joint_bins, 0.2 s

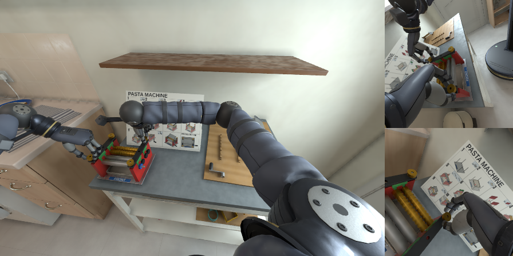R joints 85 28 -80 98 49 -95 85, 602 -101 142, 1 1 -100, 94 -34 0, 21, tips 14 28 124, 24 64 125, 6 64 125, -10 41 57, -22 41 51. L joints 84 21 -73 51 113 -92 -79, 614 108 142, 0 0 -100, 35 94 0, 21, tips 14 -27 125, 24 -64 126, 6 -63 125, -10 -41 56, -22 -42 51. Torso joints 682. Base. Head -33 39. Camera 123 -47 545, 65 -43 -63, -55 -84 0

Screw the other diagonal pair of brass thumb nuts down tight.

125 143 131 136 136 163 78 71 129 127 128 128 129 128 128 130 128 128 128 128 128 128 128 125 151 125 169 121 168 187 74 128 131 127 128 125 128 128 125 128 128 128 128 128 128 128 129 128 128 128 128 128
